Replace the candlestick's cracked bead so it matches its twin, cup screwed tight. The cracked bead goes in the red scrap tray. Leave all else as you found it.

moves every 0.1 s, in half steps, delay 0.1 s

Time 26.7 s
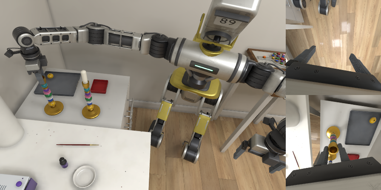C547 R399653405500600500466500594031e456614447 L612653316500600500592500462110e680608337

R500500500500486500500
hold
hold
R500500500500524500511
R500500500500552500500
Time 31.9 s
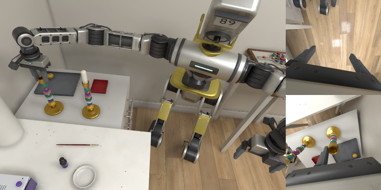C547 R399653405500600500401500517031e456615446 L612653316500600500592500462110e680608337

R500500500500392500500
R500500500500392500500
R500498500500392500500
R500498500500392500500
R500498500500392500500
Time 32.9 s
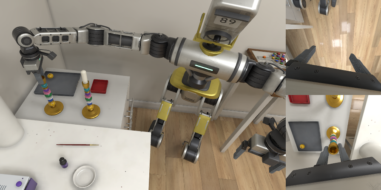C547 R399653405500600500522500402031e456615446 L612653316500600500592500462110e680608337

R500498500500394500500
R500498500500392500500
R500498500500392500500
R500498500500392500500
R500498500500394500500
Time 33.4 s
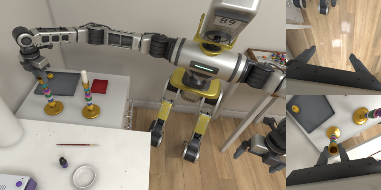C547 R399653405500600500596500473031e456614447 L612653316500600500592500462110e680608337

R500498500500394500500
R500498500501392498500
R500498500501392498500
R502498501500392500500
R502498501500392500500e501494503
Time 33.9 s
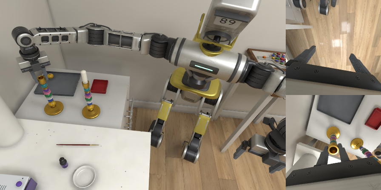C547 R399653405500600500577500564031e456615446 L612653316500600500592500462110e680608337

R500498500500394500500 Le499510497
R500498500500394500500
R500498500500392500500
R500498500500396500500
R500498500500412500500
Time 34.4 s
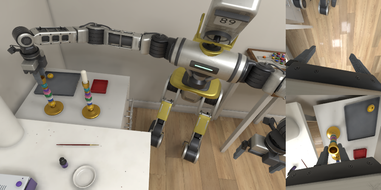C547 R399653405500600500490500599031e456614447 L612653316500600500592500462110e680609337

R500498500500434500500
R500498500500462500500
hold
hold
hold
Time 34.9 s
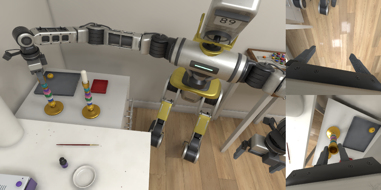C547 R399653405500600500451500587031e456615447 L612653316500600500592500462110e680609337

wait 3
R500496500
hold
hold
R500496500502524501511
R500496500502552501500
R500498500500578500500
R500502500500596500500
R500502500500604500500
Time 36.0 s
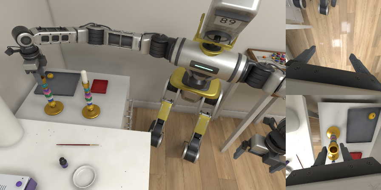C547 R399652405500600500492500600042e456615446 L612653316500600500592500462110e680609337

R500500500500606500500
R500500500500608500500
R500500500500608500500
R500500500500606500500
R500500500500606500500
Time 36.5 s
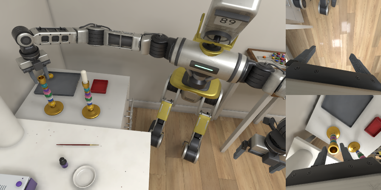C547 R399652405500600500571500570042e456615446 L612653316500600500592500462110e680609337

R502500501500608500500e502496501
R502500501500608500500
R500500500500608500500
R500502500500606500500
R500500500500606500500
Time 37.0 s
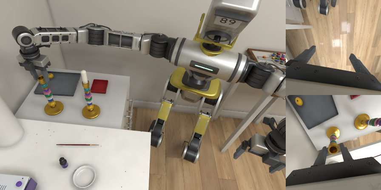C547 R399653405500600500596500470042e456615446 L612653316500600500592500462110e680609337

R499500502500608500500
R500500500500608500500
R500500500500606500500e501496498
R500500500500606500500
R500500500500608500500
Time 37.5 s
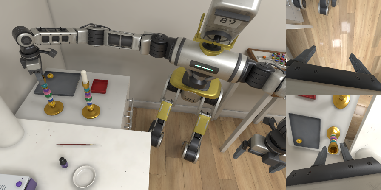C547 R399653405500600500529500404042e456616446 L612653316500600500592500462110e680609337

R500500500500608500500
R500500500500606500500
R500500500500606500500
R500500500500608500500
R500500500500608500500e501496503 Le500502500
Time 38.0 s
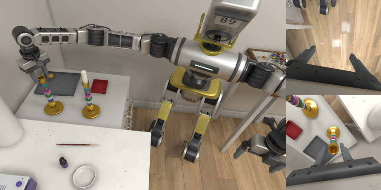C547 R399653405500600500445500416042e456616446 L612653316500600500592500462110e680609337

R500500500500606500500
R500500500499606502500
R500500500500608500500
R500500500500608500500
R500500500500604500500
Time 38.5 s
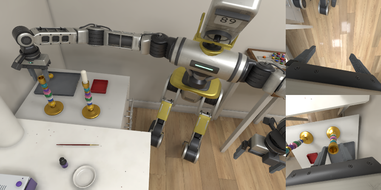C547 R399652405500600500400500509042e456616446 L612653316500600500592500462110e680609337

R500500500500586500500
R500500500500566500500
R500500500500536500500
R500500500500512500500
hold
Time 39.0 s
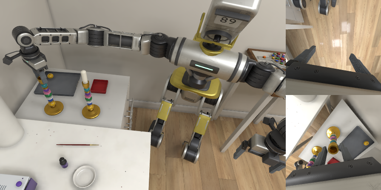C547 R399653405500600500422500563042e456616446 L612653316500600500592500462110e680609337

hold
hold
hold
R500502500
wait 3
R500500500500500500478
hold
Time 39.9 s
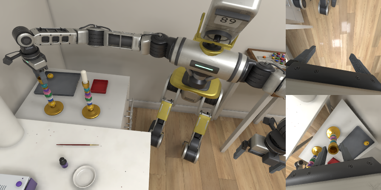C547 R399653405500600500422500563042e456616446 L612653316500600500592500462110e680609337

hold
hold
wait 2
R500500500500478500500
R500500500500450500500
R500500500500422500500
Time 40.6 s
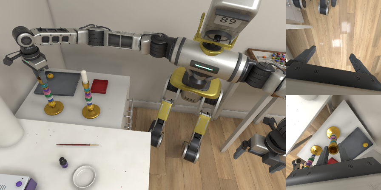C547 R399653405500600500419500559031e456616446 L612653316500600500592500462110e680609337

R500500500500404500500e501492503 Le499500502
R500500500500396500500
R500500500500394500500
R500500500500392500500
R500500500500392500500
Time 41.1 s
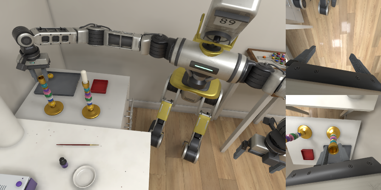C547 R399653405500600500405500469031e456616446 L612653316500600500592500462110e680609337

R501500498500394500500
R501500498500394500500
R500500500500392500500
R500500500500392500500
R500500500500394500500
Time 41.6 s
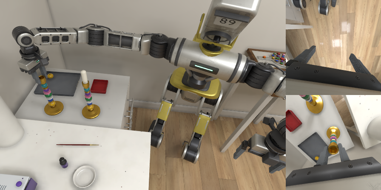C547 R399653405500600500463500407031e456616446 L612653316500600500592500462110e680609337

R500500500500394500500
R500500500500392500500e500494500
R500498500500392500500
R500498500500394500500
R500498500500394500500
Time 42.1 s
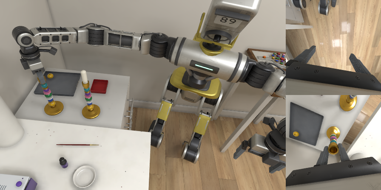C547 R399653405500600500564500423031e456615446 L612653316500600500592500462110e680609337

R500498500500392500500
R500498500500392500500
R500498500501394498500
R500498500501394498500
R502498501500392500500
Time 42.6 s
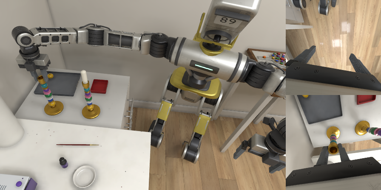C547 R399653405500600500600500510031e456615446 L612653316500600500592500462110e680609337

R502498501500392500500e501494503 Le500502500
R500498500500394500500
R500498500500394500500
R500498500500392500500
R500498500500392500500
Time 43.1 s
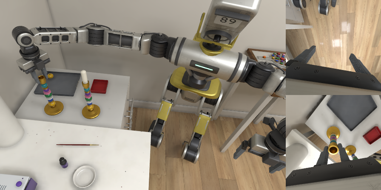C547 R399653405500600500548500588031e456615446 L612653316500600500592500462110e680609337

R500498500500392500500
R500498500500396500500
R500498500500414500500
R500498500500434500500
R500498500500462500500
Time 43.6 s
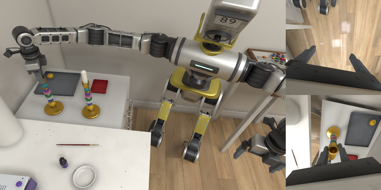C547 R399653405500600500468500595031e456615446 L612653316500600500592500462110e680609337

hold
hold
hold
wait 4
R500496500502524501511
R500496500502552501500
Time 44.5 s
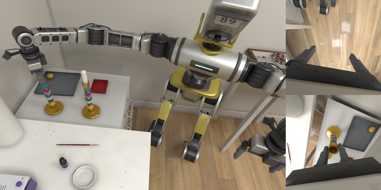C547 R399653405500600500454500589031e456615446 L612653316500600500592500462110e680609337

R500498500500578500500
R502502501500596500500
R500502500500604500500
R500500500500606500500
R500500500500606500500
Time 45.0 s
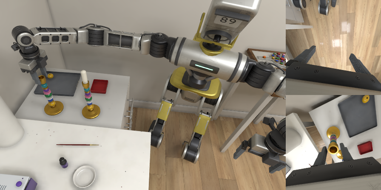C547 R399652405500600500531500595042e456616446 L612653316500600500592500462110e680609337

R500500500500608500500
R500500500500608500500
R500500500500606500500
R500502500500606500500e498498499
R500500500500606500500
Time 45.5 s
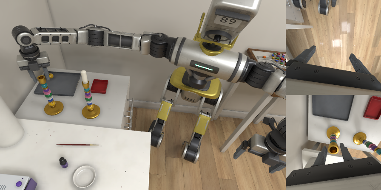C547 R399652405500600500596500528042e456616446 L612653316500600500592500462110e680609337

R500500500500608500500
R500500500500608500500
R501500498500606500500
R500500500500606500500
R500500500500606500500e499496502 Le499500502
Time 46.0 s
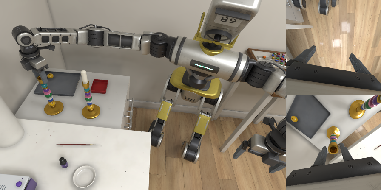C547 R399652405500600500583500444042e456617446 L612653316500600500592500462110e680609337

R500500500500608500500
R500500500500608500500
R502500501500606500500
R500500500500606500500
R500500500500608500500
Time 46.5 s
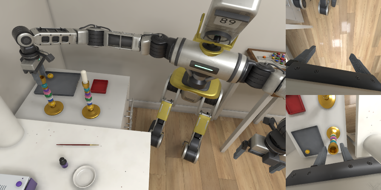C547 R399652405500600500490500400042e456616446 L612653316500600500592500462110e680609337

R500502500500608500500
R500502500500606500500
R500500500500606500500
R500500500499606502500e499496504
R500500500499606502500
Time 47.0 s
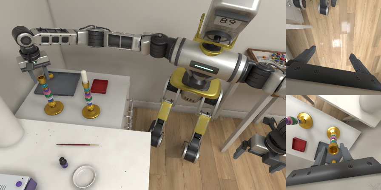C547 R399652405500600500417500444042e456617445 L612653316500600500592500462110e680609337

R499500502500608500500
R500500500500608500500
R501500498500604500500
R500500500500586500500
R500500500500566500500
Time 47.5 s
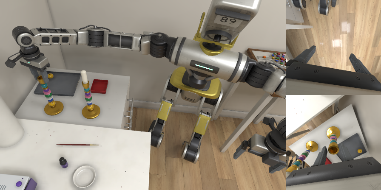C547 R399653405500600500410500544042e456617445 L612653316500600500592500462110e680608337

R500500500500536500500
R500500500500512500500
R500500500500502500500
hold
hold
hold
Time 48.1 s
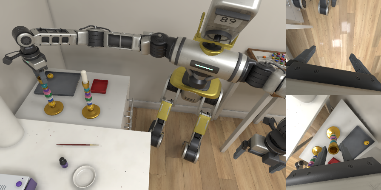C547 R399652405500600500423500564042e456617445 L612653316500600500592500462110e680608337

hold
hold
R499502502
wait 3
R500500500500500500478
hold
hold
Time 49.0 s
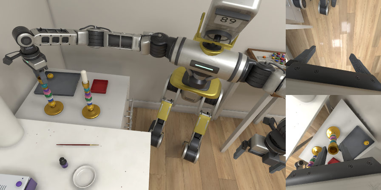C547 R399653405500600500423500564036e456618445 L612653316500600500592500462110e680608337

R500500500
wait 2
R500500500500474500500
R500500500500446500500
R500500500500420500500
R500500500500400500500e499494504
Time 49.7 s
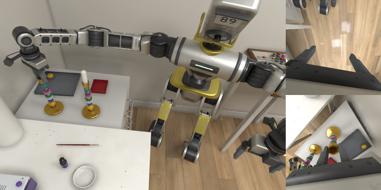C547 R399653405500600500412500548031e456618445 L612653316500600500592500462110e680608337

R500500500500390500500 Le502506501
R500500500500388500500e499496504
R500500500500388500500
R500500500500388500500
R500500500500388500500
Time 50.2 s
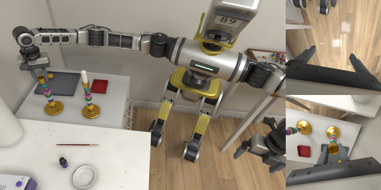C547 R399653405499600500406499465031e456617446 L612653316500600500592500462110e680608337

R500500500500388500500
R500500500500388500500
R500500500500388500500
R500500500500388500500
R500500500500388500500
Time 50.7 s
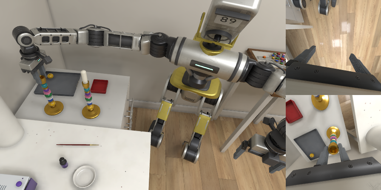C547 R399653405500600500481499402031e456617446 L612653316500600500592500462110e680608337

R500500500500388500500
R500500500500390500500e500492500 Le499500502
R500500500500408500500
R499498502500432500500
R499496502500462500500
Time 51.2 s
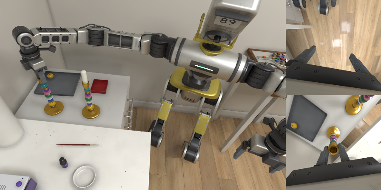C547 R399653405500600499577500436031e456616446 L612653316500600500592500462110e680608337

R500494500500486500500
hold
hold
hold
R500490500
R501480503500498500500
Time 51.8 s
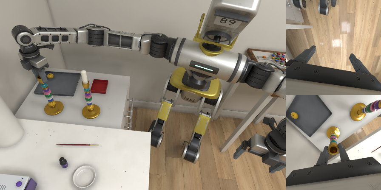C547 R399652405500600499587499451031e456616446 L612653316500600500592500462110e680608337

R505474510500488500500
R510476522500476500500
R514492542500454500500
R516510557500434500500
R514530563500422500500
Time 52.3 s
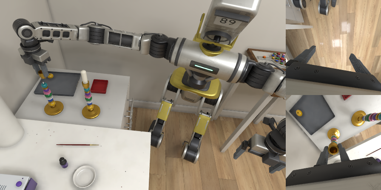C547 R400647409500600499593500462031e457615450 L612653316500600500592500462110e680608337

R508542563500418500500
R498558560501416498500
R487568557501414498500
R480580552500414500500
R476586551499416502500
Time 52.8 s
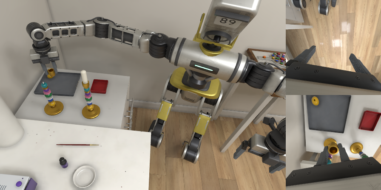C547 R401660426501600500591499541031e461615465 L612653316500600500592500462110e680608337

R474590551499416502500
R473590548500416500500
R474590544500422500500
R478590537500432500500
R486580525499456502500
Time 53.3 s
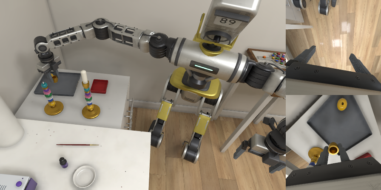C547 R395682438501600500545500589031e461617464 L612653316500600500592500462110e680608337

R495564511501478503500
R499542504
R500524500
R500510500
hold
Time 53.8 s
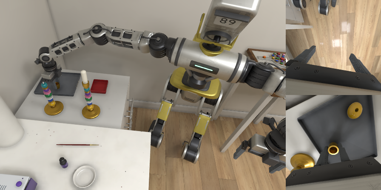C547 R393699443500600501519500598031e459621459 L612653316500600500592500462110e680608337

hold
R500504500501500498515
hold
R500504500500500500500
hold
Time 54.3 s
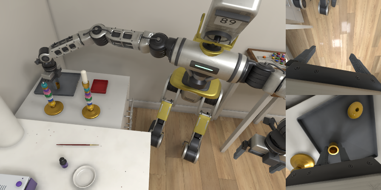C547 R393699443500600500519500598031e459621459 L612653316500600500592500462110e680608337

hold
hold
R500496500
R501484498
R503470497
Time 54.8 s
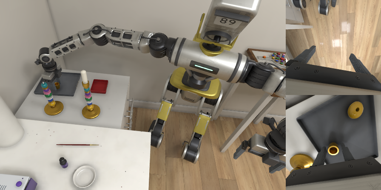C547 R393700442500600500519500598046e459621459 L612653316500600500592500462110e680608337

R513452485501494504500
R525438468499488510500
R540434452500484515500
R548438440500480519500
R552440432500478521500
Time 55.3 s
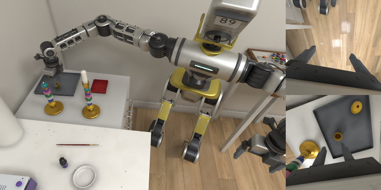C547 R399685435491600500510501600046e463614469 L612653316500600500592500462110e680608337

R553440431498478520500e520488536
R543444428498476520500 Le499508497
R526450424499474523500
R497462422499474523500
R473474425500476521500
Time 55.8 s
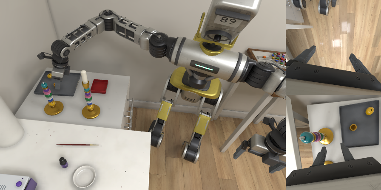C547 R409672418473596496490501600046e467610477 L612653316500600500592500462110e680609337

R455488444500484513500
R449498468500492506500
R457504484
R473504492
R487502496
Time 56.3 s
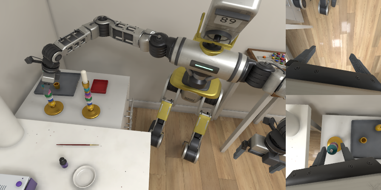C547 R398668405464593492478500598046e462614467 L612653316500600500592500462110e680609337

hold
R499500502
hold
hold
hold
R500500500500500500468
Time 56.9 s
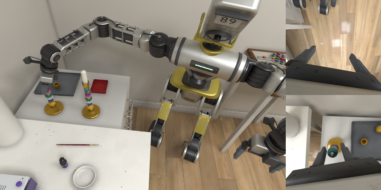C547 R397669405464593492478500598046e461614466 L612653316500600500592500462110e680609337

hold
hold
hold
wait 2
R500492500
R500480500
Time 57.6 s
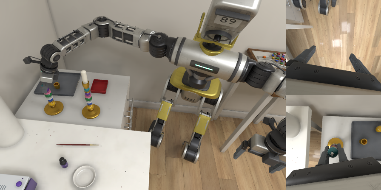C547 R397668405464593492478500598025e461614466 L612653316500600500592500462110e680609337

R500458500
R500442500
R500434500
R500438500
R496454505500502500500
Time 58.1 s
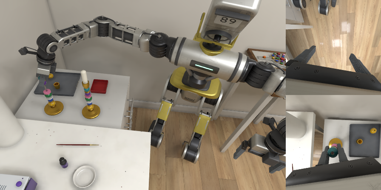C547 R397655405464593492478500598025e461614466 L612653316500600500592500462110e680609337

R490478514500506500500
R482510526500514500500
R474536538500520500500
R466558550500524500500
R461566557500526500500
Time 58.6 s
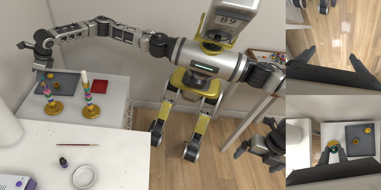C547 R393656411463593496489500599025e461614466 L612653316500600500592500462110e680609337

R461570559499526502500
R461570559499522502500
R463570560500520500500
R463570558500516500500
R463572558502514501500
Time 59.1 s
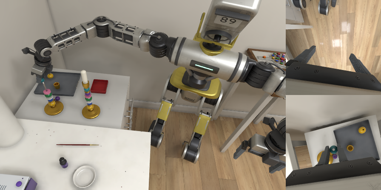C547 R382675427463593504510500599024e462614466 L612653316500600500592500462110e680609337

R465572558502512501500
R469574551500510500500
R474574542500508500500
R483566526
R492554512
